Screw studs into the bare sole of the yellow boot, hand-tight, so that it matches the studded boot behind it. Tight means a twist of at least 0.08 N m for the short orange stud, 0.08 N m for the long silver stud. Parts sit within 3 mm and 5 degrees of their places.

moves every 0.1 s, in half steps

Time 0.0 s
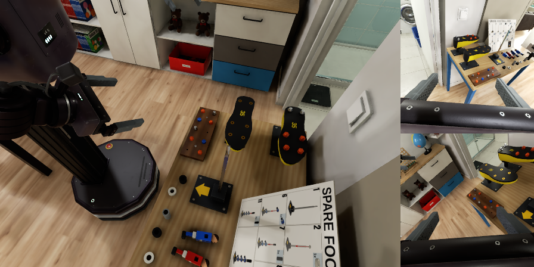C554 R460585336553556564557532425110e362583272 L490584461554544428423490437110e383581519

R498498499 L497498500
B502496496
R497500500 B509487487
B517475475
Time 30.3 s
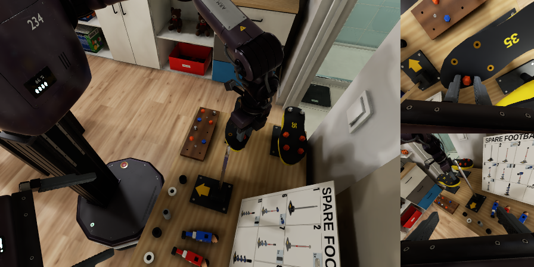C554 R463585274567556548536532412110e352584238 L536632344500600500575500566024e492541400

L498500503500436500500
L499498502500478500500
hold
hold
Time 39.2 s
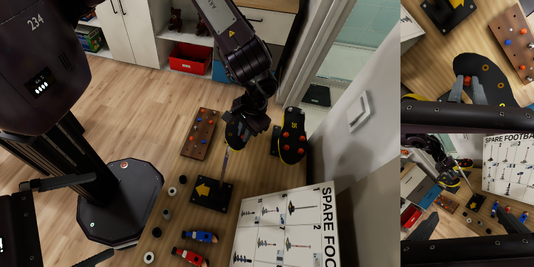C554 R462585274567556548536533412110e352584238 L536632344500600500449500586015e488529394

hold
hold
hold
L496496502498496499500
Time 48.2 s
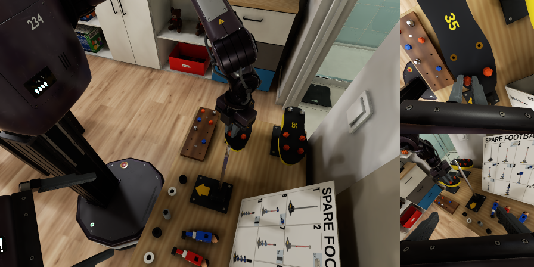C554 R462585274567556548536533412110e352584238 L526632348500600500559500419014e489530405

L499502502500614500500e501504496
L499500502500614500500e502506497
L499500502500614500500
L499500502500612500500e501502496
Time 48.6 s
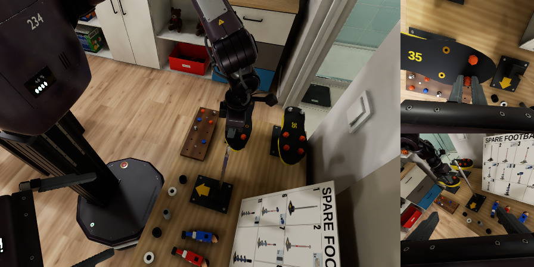C554 R463585274567556548536532412110e352583238 L527632347500600500475500403014e489529404

L499500502498612499500e502508501
L499500502500612500500e500502500
L499500502500612500500e501500496
L499498502500612500500e501504498
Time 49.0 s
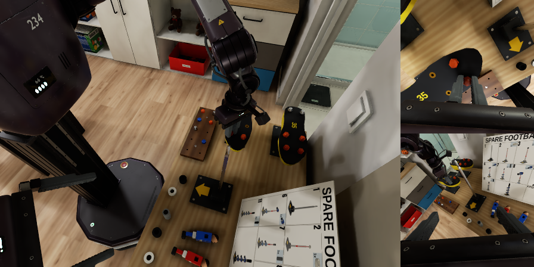C554 R463585274567556548536532412110e352583238 L526632347500600500410500456014e489530405

L499498502500614500500e500502500
L498498503500614500500e500500497
L498496503500612500500e500498497
L498496503500612500500
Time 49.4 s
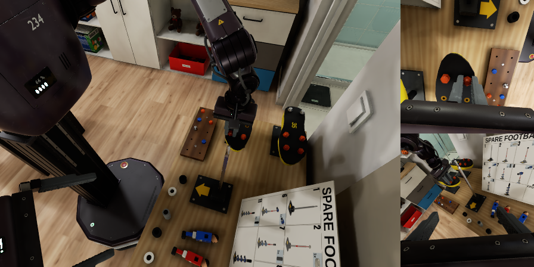C554 R463585274567556548536533412110e352584238 L526632347500600500408500540014e489530405

L498494503500612500500
L499494502500612500500
L499492502500606500500
L499492502500564500500
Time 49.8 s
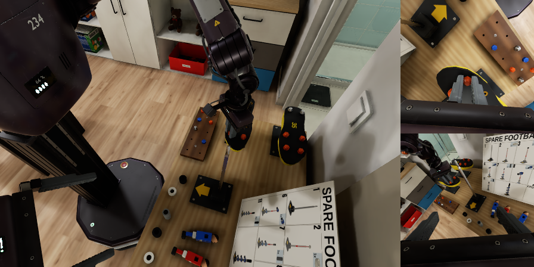C554 R463585274567556548536533412110e352584238 L526632347500600500464500593014e487524402

L499492502500522500500
hold
hold
L499492502498498499510
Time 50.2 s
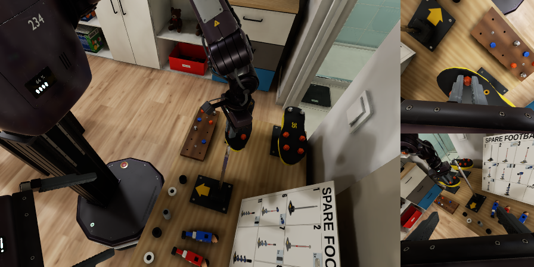C554 R463585274567556548536533412110e352584238 L526632347500600500468500595014e487523401

hold
L499492502500500500500
hold
L495500504500492500500
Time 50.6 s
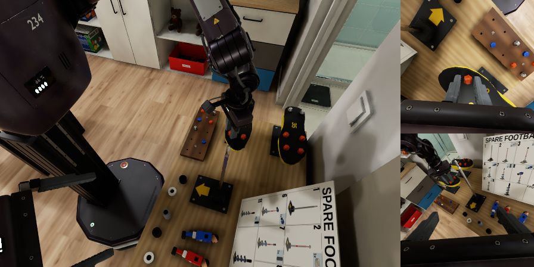C554 R462585274567556548536533412110e352584238 L526630347500600500467500594024e487523401

L497506505500452500500
L499510504500410500500
L499508504500390500500
L499502504500386500500
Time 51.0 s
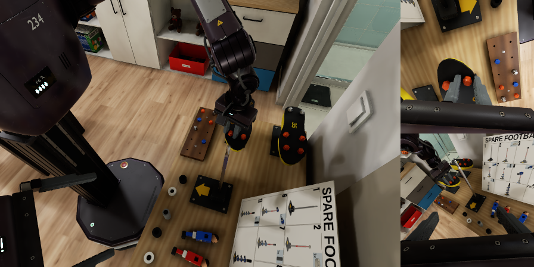C554 R463585274567556548536533412110e352584238 L527632347500600500415500552024e489528404

L498498503500388500500
L498498503500388500500
L499500502500388500500
L499500502500386500500
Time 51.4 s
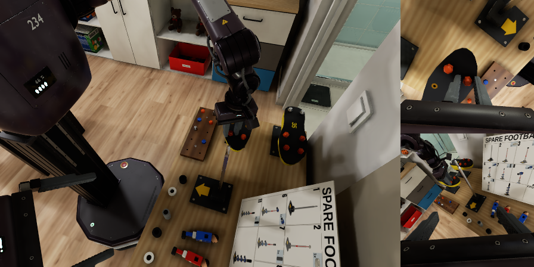C554 R462585274567556548536533412110e352584238 L526632347500600500405500469024e490535407

L498500503500386500500
L498498503498388499500e503516502
L498498503498388499500e501506498
L497498500500388500500e501502496
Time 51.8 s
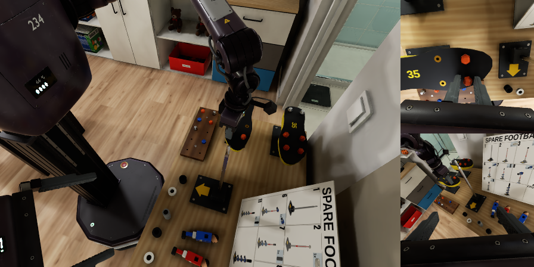C554 R463585274567556548536533412110e352584238 L526632348500600500463500407024e491539409

L497500500500388500500e502506494
L499500502500386500500e501502496
L498498503500386500500e501502496
L499496502500388500500e500498497
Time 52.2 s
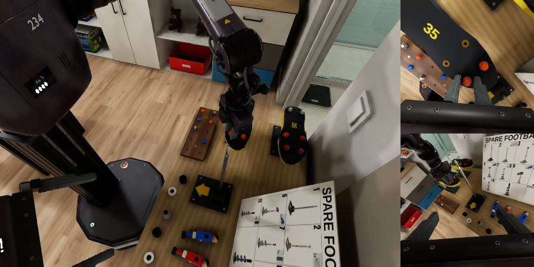C554 R463585274567556548536533412110e352584238 L526632347500600500548500412024e491539409

L498500503500388500500e500498497
L498500503500386500500e501502496
L499498502500386500500e500498497
L499498502500388500500e501504496
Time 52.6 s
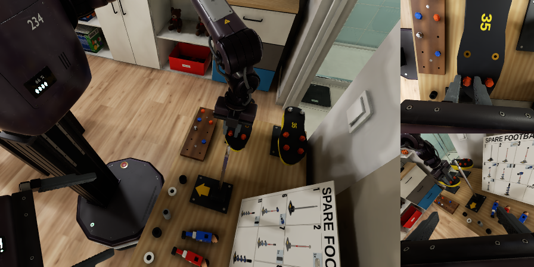C554 R463585274567556548536533412110e352584238 L526632347500600500598500480024e491539408

L499498502500388500500e501504496
L498500503500386500500e501506498
L498498503500386500500e500496497
L498498503500396500485
